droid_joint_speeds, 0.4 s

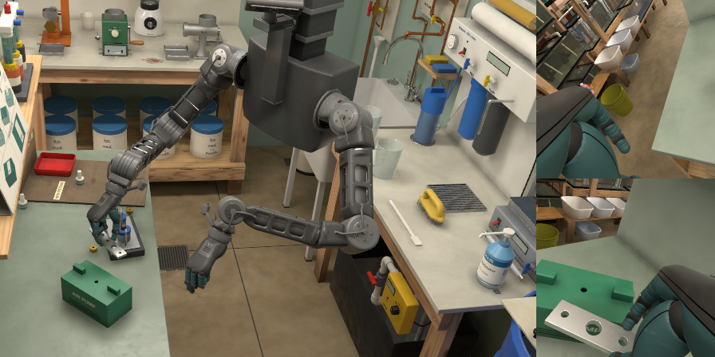R joints 24 24 -32 96 20 -67 43, 597 -141 146, 1 24 -97, 100 -8 -1, 13, tips 15 28 124, 15 67 125, 6 45 63, -10 43 56. L joints 30 38 -43 110 18 -82 56, 553 202 188, 1 1 -100, -98 -18 -1, 16, tips 15 -25 124, 15 -69 126, 7 -43 74, -10 -40 66. Torso joints 630. Base. Camera 1422 1078 1342, -66 -52 -54, -68 73 12

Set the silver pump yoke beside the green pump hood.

[0.56, -0.41, -0.19, -0.96, 0.31, 0.33, -0.60, 1.00, 0.000, 0.000, 0.000, 0.000, 0.000, 0.000, 0.000, 0.000, 0.000, 0.000, 0.000, 0.000, 0.00, 0.00, 0.00, 0.00, 0.00, 0.00, 0.00, 0.84, 0.000, 0.000, 0.000, 0.000, 0.000, 0.000, 0.000, 0.000, 0.000, 0.000, 0.000, 0.000, 0.000, 0.000, 0.000, 0.000]
